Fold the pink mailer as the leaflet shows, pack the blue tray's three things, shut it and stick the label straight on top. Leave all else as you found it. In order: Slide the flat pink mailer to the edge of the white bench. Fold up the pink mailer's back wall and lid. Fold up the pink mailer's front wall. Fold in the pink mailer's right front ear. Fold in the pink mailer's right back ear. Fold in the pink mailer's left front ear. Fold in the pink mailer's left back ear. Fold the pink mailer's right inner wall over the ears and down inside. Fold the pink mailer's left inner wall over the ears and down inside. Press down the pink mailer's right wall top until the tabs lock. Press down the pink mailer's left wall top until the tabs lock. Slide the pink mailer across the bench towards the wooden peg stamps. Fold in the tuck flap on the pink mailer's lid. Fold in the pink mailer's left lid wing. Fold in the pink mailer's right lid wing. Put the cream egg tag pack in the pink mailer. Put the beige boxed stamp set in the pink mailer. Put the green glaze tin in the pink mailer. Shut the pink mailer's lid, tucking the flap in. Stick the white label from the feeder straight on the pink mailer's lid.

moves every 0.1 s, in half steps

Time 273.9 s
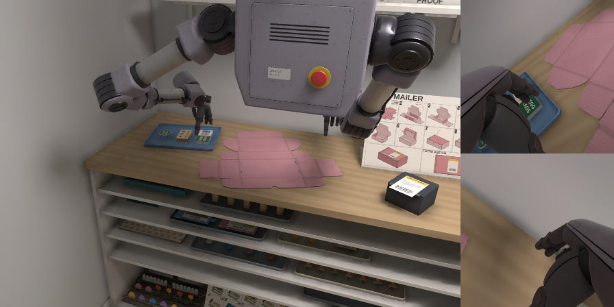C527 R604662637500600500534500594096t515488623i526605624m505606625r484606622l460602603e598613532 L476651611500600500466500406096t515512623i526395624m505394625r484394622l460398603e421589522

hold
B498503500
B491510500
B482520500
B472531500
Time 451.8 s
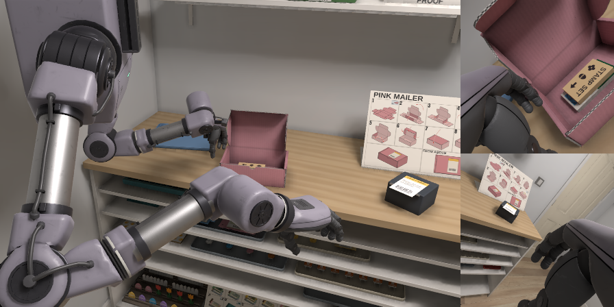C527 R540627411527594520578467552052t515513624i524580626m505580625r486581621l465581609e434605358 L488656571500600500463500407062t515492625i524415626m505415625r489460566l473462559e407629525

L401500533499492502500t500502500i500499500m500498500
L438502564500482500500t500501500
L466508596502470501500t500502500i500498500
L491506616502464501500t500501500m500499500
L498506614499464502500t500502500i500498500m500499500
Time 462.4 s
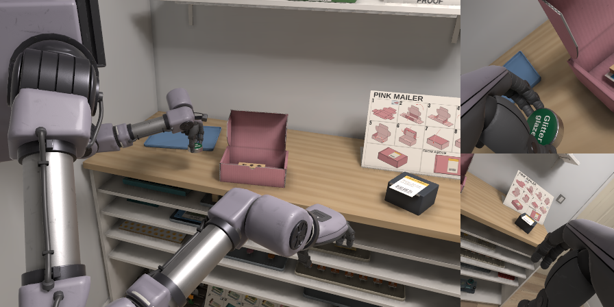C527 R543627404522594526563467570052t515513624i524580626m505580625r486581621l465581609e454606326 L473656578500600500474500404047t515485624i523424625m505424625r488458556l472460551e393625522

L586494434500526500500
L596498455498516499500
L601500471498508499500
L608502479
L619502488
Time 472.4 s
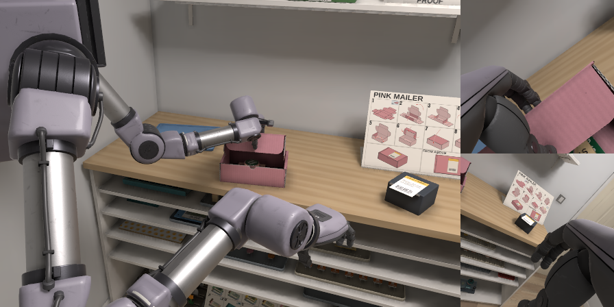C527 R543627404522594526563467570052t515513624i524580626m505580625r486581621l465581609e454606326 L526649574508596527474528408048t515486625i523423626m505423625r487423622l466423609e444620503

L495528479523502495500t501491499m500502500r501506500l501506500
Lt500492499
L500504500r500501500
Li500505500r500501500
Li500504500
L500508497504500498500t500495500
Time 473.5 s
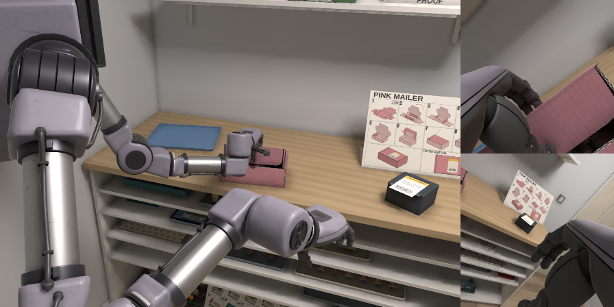C527 R543627404522594526563467570052t515513624i524580626m505580625r486581621l465581609e454606326 L526657570515584552477554419046t515485625i523424625m505424625r487427622l467428609e437624497

L496520492t500499500i500499500m500499500r500499500l500499500
L496512492492500501500t500499500i500499500m500499500r500498500
L493506495479500505500r500499500
L492500497469498510500t500499500m500500499l500499500
L492500497463498511500t500499500i500499500m500499500r500499500l500498500
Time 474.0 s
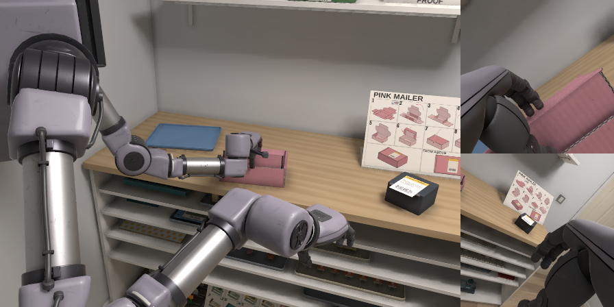C527 R543627404522594526563466570052t515513624i524580626m505580625r486581621l465581609e454606326 L524660568513589543475545414051t515487625i523421625m505421625r487425622l467427609e436624496

L495502497463500511500
L496504495466500510500l500498500
L498504496466500510500m500502500
L501506496465500512500
L501506496462500512500t500501500i500501500m500504499
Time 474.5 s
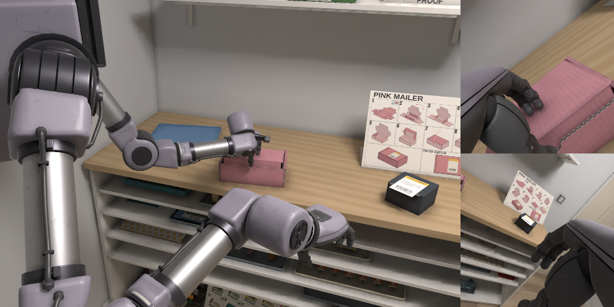C527 R543627404522594526563466570052t515513624i524580626m505580625r486581621l465581609e454605326 L523661566504599514472514405052t515486625i523420625m505418626r487424622l466425609e441622499

L501510496463500511500
L500512497470500508500
L500514500478500507500
L500512500m500500501
L500504500m500499501
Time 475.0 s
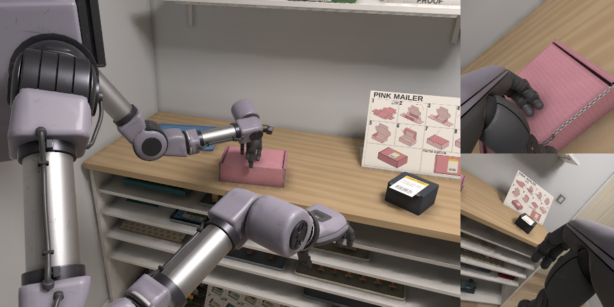C527 R543627404522594526563466570052t515513624i524580626m505580625r486581621l465581609e454605326 L523663565497600491472491404051t515487625i523421625m505422625r487424622l466425609e446618506

L498494496i500501500m500499500
L491472491
L478436487r500498500l500498500
L470424484t500499500i500499500r500496500l499495500
L479452488
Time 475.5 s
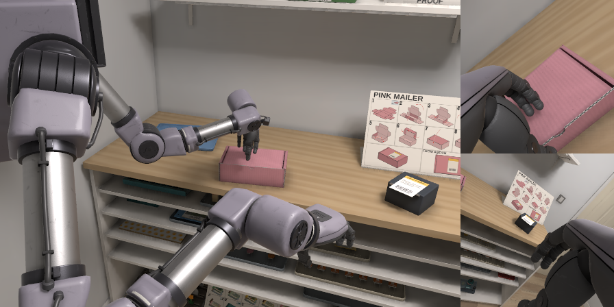C527 R543627404522594526563466570052t515513624i524580626m505580625r486581621l465581609e454605326 L520653562498600491472491404051t515487625i523421625m505421625r486422622l466423609e444620504

hold
L500498500
hold
hold
R502522521508502496500t500501500i500499500m500499500r500499500l500499500 L472484536499520492500
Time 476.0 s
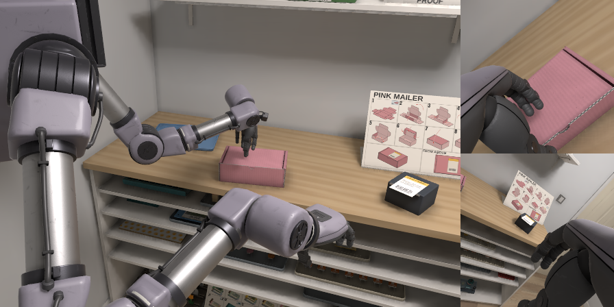C527 R543627404522594526563466570052t515513624i524580626m505580625r486581621l465581609e454605326 L519651562497600491472491404051t515486625i523421625m505421625r486420622l465420609e443620504

R505546545516504492500t500505500i500496500m500495500r500496500l501496500 L444468568501540481500
R499562570521506491500i500495500r500495500l501495500 L421454584507558476500
R497560577523506489500t500505500i500495500m500495500r500495500l501495500 L426450560508570474500
R494554581521508491500t500504500i499495500m500495500r500495500l501495500 L442452523508574474500
R489556592523508492500t500504500i499494500m500495500r500495500l501495500 L452454498511576474500
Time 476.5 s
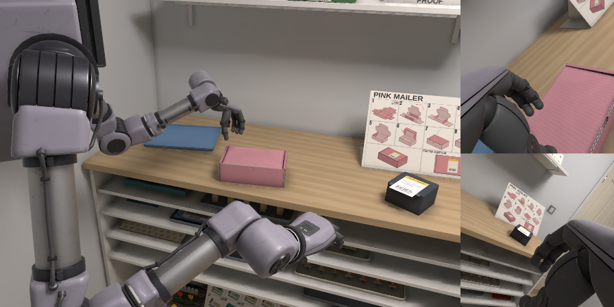C527 R544640420530586540562450560040t515519624i523574626m505574625r487575621l466575609e441626357 L504641576512599493429504430051t515486625i523421625m505421625r486420622l465420609e412623528

R486554600520508492500i499494500m500495500r500495500l501495500 L461456465513576475500
R483552601520506492500t500504500i500495500m500495500r500495500l501495500 L465458436516574477500
R480546604519506494500t500504500r500496500 L468462411518570478500
R479542598516506494500t500504500 L467464394518568478500
R488524562511504495500i500498499 L468468389516562482500
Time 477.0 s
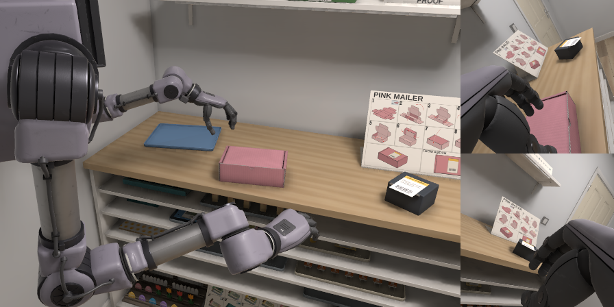C527 R540652447538576552562437547028t515525624i522568626m505567625r487568621l467569609e429631391 L495631559528596496405527487051t515486625i523421625m505421625r486420622l465420609e381610544

R495510524t501509498i500494499m500497499 L470472393516552484500
Rt501500500i500499500m500500499 L480484427510532490500
Rt500499500i500502500m500501500 L492494470
hold
hold
